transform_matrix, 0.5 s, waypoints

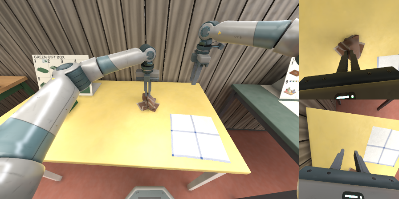R 682 -272 181, 0 0 -100, -100 8 0, 38. L 657 10 94, 0 0 -100, -7 -100 0, 10. Base. Head 0 41. Camera 140 -1 507, 75 0 -66, 0 -100 0
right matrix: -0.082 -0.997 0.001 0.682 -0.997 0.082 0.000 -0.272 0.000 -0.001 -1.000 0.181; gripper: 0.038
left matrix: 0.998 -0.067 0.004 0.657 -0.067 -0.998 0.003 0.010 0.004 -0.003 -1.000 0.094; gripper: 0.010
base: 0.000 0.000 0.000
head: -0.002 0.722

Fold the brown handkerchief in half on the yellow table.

right matrix: -0.082 -0.997 0.001 0.682 -0.997 0.082 -0.001 -0.272 0.000 -0.001 -1.000 0.181
left matrix: 0.998 -0.067 0.002 0.648 -0.067 -0.998 0.003 0.010 0.002 -0.003 -1.000 0.072; gripper: 0.005
head: -0.005 0.722
